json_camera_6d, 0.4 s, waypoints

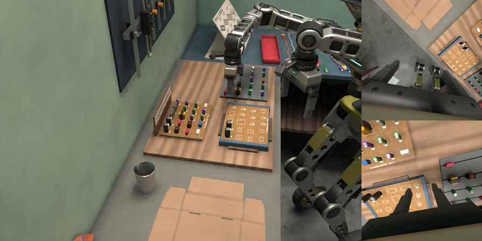R 211 -139 1468, 3 80 60, 23 -59 77, 51. L 335 -51 1008, 3 80 60, -32 -56 76, 110. Base. Camera 905, -3 -80 -60
{"right": {"position": [0.211, -0.139, 1.468], "rotation": [-0.973, -0.113, 0.201, 0.228, -0.590, 0.775], "gripper": 0.051}, "left": {"position": [0.335, -0.051, 1.008], "rotation": [-0.947, 0.218, -0.234, -0.318, -0.565, 0.762], "gripper": 0.110}, "base": [0.000, 0.000, 0.000]}

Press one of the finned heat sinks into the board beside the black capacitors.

{"right": {"position": [0.229, -0.228, 1.584], "rotation": [-0.973, -0.113, 0.202, 0.229, -0.594, 0.771], "gripper": 0.051}, "left": {"position": [0.335, -0.051, 1.008], "rotation": [-0.947, 0.218, -0.234, -0.318, -0.564, 0.762], "gripper": 0.110}, "base": [0.000, 0.000, 0.000]}
